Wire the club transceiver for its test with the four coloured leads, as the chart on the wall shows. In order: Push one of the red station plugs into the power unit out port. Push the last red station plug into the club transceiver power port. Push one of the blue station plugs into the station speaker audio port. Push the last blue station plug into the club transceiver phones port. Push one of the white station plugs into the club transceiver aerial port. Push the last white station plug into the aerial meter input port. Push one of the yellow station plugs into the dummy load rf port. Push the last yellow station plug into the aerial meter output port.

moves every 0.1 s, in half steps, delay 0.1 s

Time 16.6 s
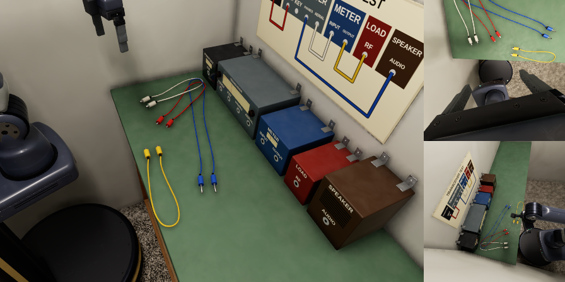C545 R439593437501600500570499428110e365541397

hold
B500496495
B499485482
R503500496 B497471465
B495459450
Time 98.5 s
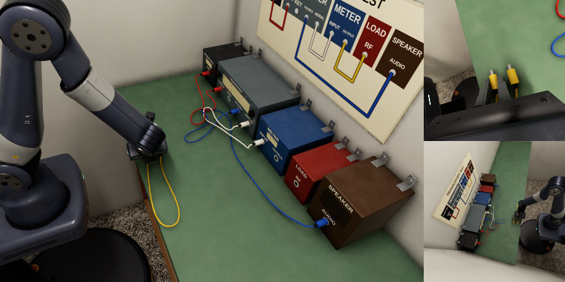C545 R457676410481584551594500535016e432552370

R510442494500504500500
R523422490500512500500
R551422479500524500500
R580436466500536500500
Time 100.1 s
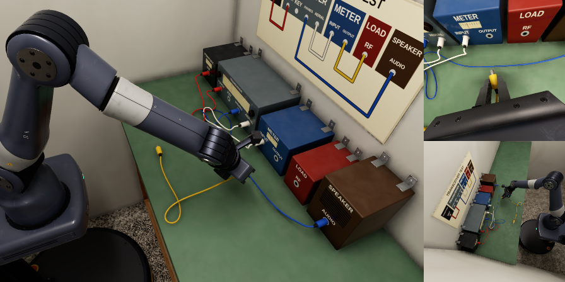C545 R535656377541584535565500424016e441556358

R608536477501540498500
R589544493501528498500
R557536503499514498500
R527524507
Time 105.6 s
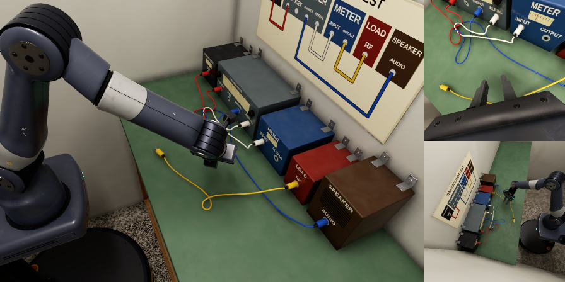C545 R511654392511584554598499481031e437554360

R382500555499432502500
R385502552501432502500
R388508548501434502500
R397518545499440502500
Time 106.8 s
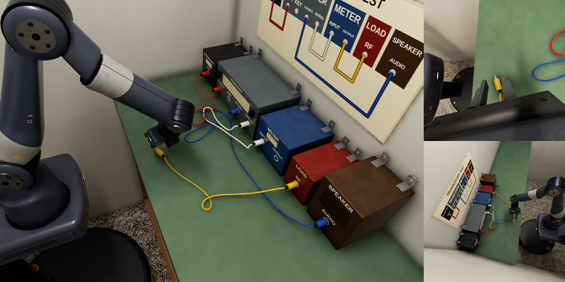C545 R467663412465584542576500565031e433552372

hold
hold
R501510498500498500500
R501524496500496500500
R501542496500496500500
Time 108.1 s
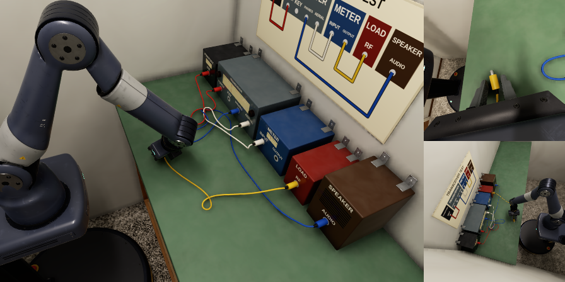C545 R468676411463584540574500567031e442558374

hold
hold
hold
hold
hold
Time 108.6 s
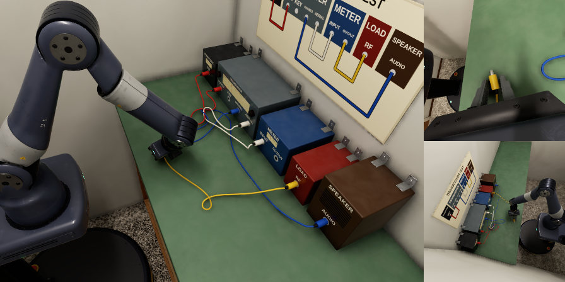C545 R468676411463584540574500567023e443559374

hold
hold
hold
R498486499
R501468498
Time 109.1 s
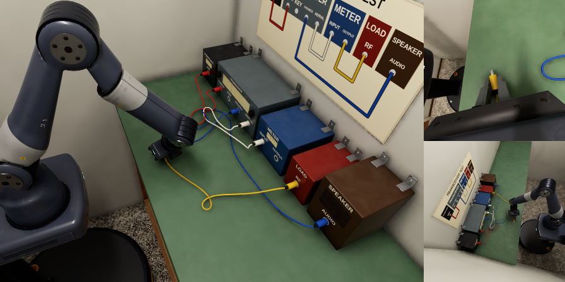C545 R468676411463584540574500567016e443559374

R507442496501506498500
R518422495500514500500
R538422490500530500500
R560436485500544500500
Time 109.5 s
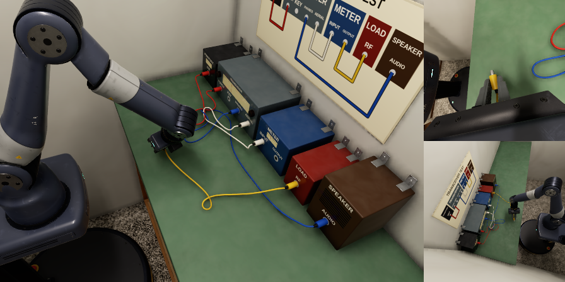C545 R470665411466584542578500563016e435553372

R576460481500556500500
R586482480500564500500
R591496479500568500500
R591500479500568500500
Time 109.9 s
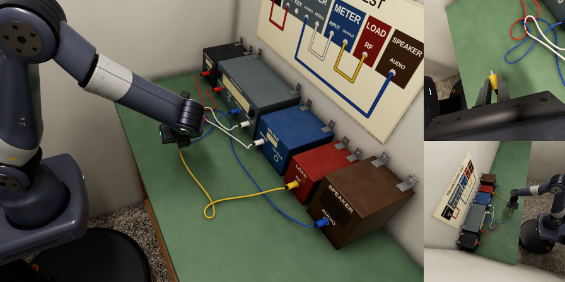C545 R485655407485584552596500528016e432551366

R591502477498568499500
R589502476498568499500
R589502476499568498500
R589500476499568498500
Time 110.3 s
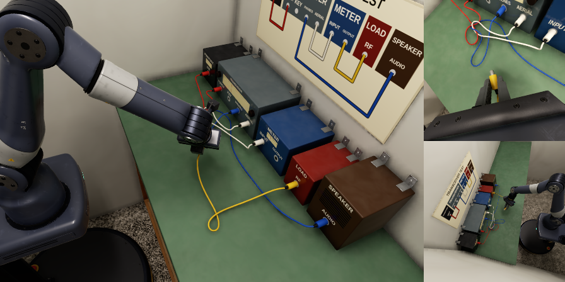C545 R505656403512584553597501477016e434552365

R589500478500568500500
R591504479500568500500
R594512482499566498500
R597520487499560498500
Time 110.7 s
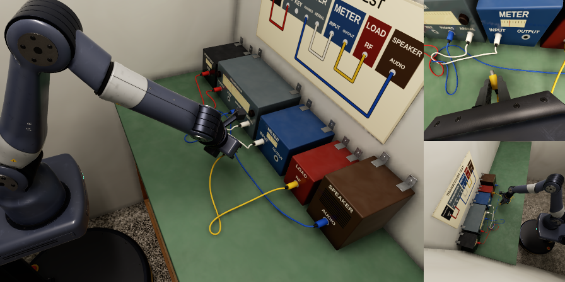C545 R525656398536584540574501433016e438555366

R590534497498548499500
R575544506498532499500
R550538507499518498500
R525524507
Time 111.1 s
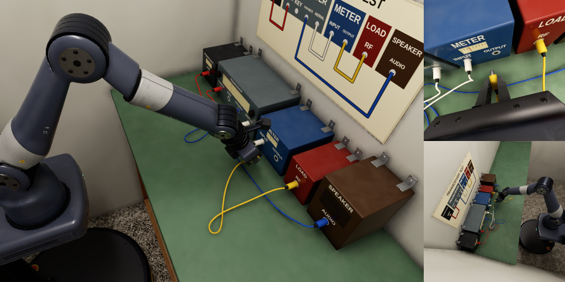C545 R544663397548584525545500411016e449563370

R507510504
hold
hold
R507496498
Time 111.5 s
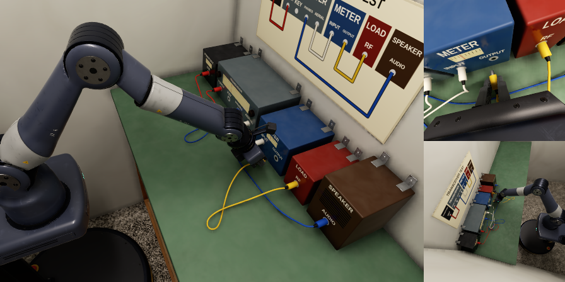C545 R548666398550584523542500409016e453566371

R516494494
R519494493
R518496495
R516496500
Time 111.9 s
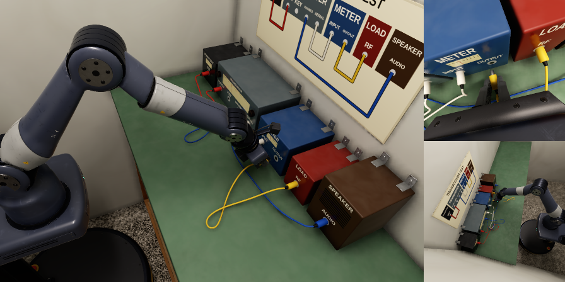C545 R551665397550584523543500410016e454568371

R514496502
R512498503501502498500
R509500505
R507500504
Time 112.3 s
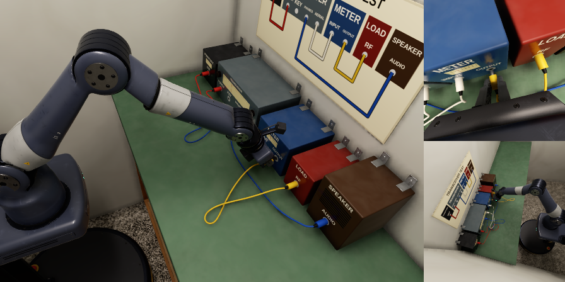C545 R554665397550584523542499409016e456570371

R507500504
R513500506
R518500509
R520500510
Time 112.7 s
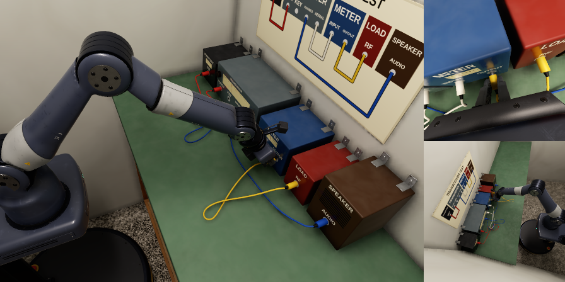C545 R556665398550584523542500409016e457571372

R522500510
R519500507
hold
hold
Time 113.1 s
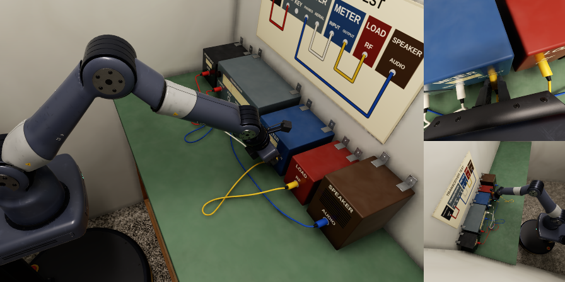C545 R557665399549584522542500409016e458573372

R504500501
R497500497
R495498497
R495498497
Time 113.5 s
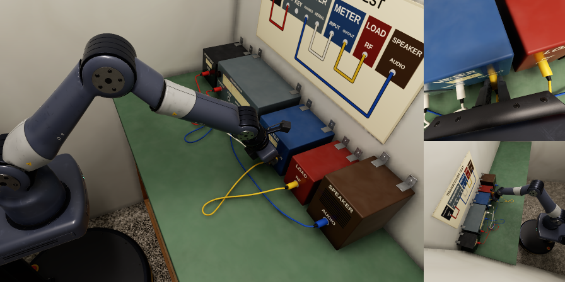C545 R557665399550583523542499409016e458572372

hold
hold
R495498497499500502515
hold
hold
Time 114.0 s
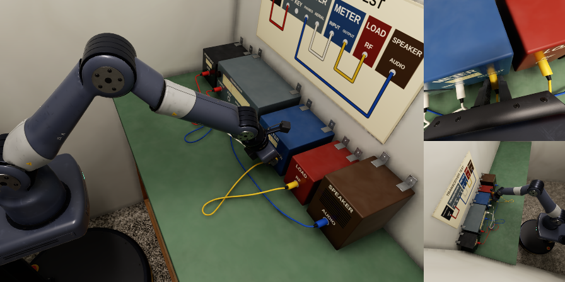C545 R557665399550584523542500409023e458572372

hold
R494496498
R487488494
R473472486
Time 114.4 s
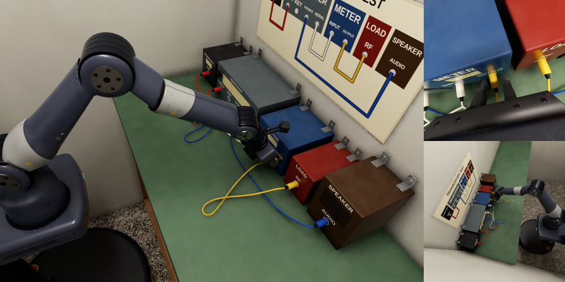C545 R556665398550584523542500409031e457571372

R454458477
R439444471
R430436469
R430436469
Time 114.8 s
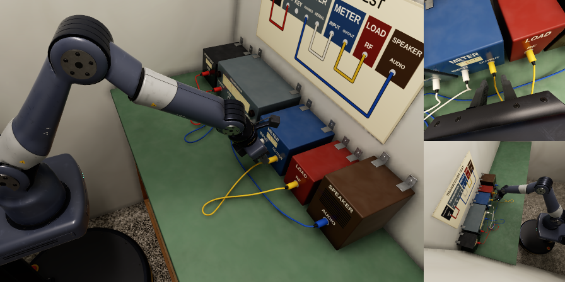C545 R546655393550584523542499409031e449562369

R434440468
R449454476
R465468484
R482484491
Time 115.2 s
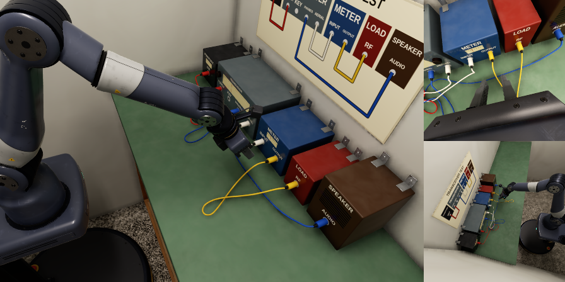C545 R533644388550584523542499409031e434552365

hold
hold
hold
R498498499
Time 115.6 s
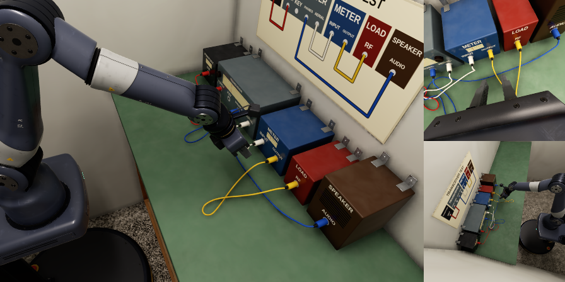C545 R532643387550584522542500409031e431551365

hold
hold
hold
hold
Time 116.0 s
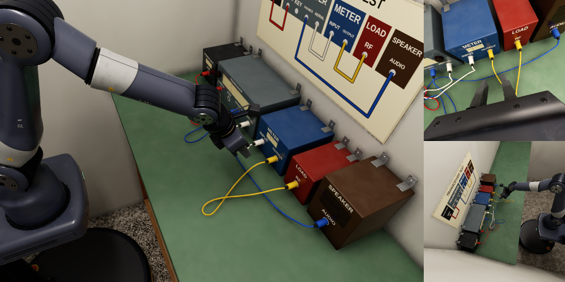C545 R532643387550584522542500409031e431551365

hold
hold
hold
hold
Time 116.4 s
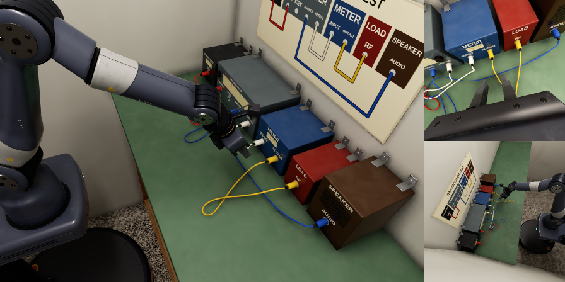C545 R532643387550584522542500409031e431551365

done
